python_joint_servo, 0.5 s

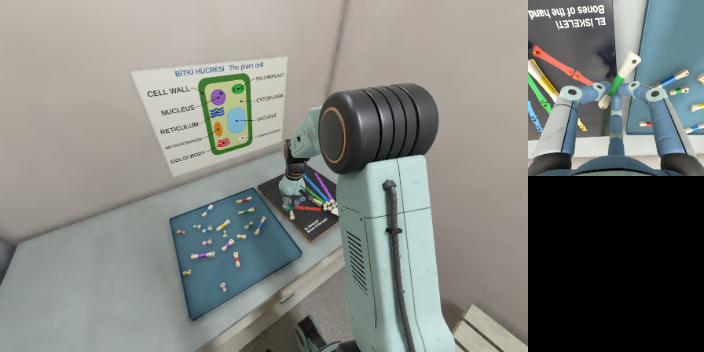R joints 23 19 103 7 49 -87, 417 -181 86, -2 2 -100, 51 86 1, 9, tips 0 -16 145, 9 7 144, -9 7 144. Torso joints 165. Base. Camera 53 165 646, 65 -41 -64, -53 -85 0
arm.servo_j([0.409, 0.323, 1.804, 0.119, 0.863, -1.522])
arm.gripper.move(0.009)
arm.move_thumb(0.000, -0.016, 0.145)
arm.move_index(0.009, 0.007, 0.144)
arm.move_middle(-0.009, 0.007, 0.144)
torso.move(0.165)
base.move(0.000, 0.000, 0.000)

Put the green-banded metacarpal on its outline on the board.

arm.servo_j([0.610, 0.551, 1.465, 0.114, 0.993, -2.166])
arm.gripper.move(0.000)
arm.move_thumb(0.000, -0.012, 0.144)
arm.move_index(0.008, 0.004, 0.143)
arm.move_middle(-0.008, 0.004, 0.142)
